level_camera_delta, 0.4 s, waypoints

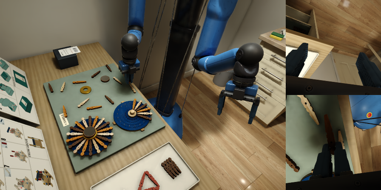R -26 616 701, 0 100 0, 89 0 46, 11. L 381 492 399, 5 91 -40, 78 -29 -55, 94. Base. Camera 693, 6 72 70, 100 -8 0

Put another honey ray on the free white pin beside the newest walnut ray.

R555492365500474499489 L500500500 B500500500
